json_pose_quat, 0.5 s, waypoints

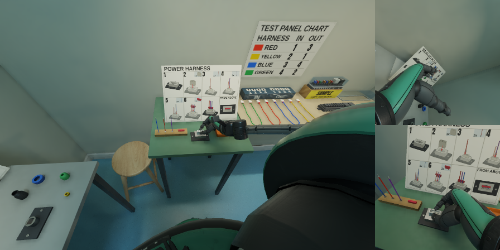R 447 -332 50, 32 47 -82, 87 -49 6, 1, tips 15 35 124, 16 57 125, 7 45 63, -10 43 56, -22 42 51. L 218 549 344, 90 -42 13, -44 -87 20, 96, tips 15 12 123, 21 -106 124, 4 -106 125, -13 -107 122, -28 -104 102. Base. Head -29 45. Camera 90 -39 588, 58 -34 -74, -48 -87 2
{"right": {"position": [0.447, -0.332, 0.050], "rotation": [0.125, -0.818, -0.492, -0.272], "gripper": 0.001, "thumb": [0.015, 0.035, 0.124], "index": [0.016, 0.057, 0.125], "middle": [0.007, 0.045, 0.063], "ring": [-0.010, 0.043, 0.056], "little": [-0.022, 0.042, 0.051]}, "left": {"position": [0.218, 0.549, 0.344], "rotation": [0.238, 0.655, -0.079, 0.713], "gripper": 0.096, "thumb": [0.015, 0.012, 0.123], "index": [0.021, -0.106, 0.124], "middle": [0.004, -0.106, 0.125], "ring": [-0.013, -0.107, 0.122], "little": [-0.028, -0.104, 0.102]}, "base": [0.000, 0.000, 0.000], "head": [-0.506, 0.792]}

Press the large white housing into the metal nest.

{"right": {"position": [0.447, -0.332, 0.043], "gripper": 0.000, "thumb": [0.017, 0.051, 0.118], "index": [0.018, 0.043, 0.120], "ring": [-0.010, 0.044, 0.055], "little": [-0.021, 0.041, 0.052]}, "left": {"position": [0.218, 0.549, 0.345]}, "base": [0.000, 0.000, 0.001]}
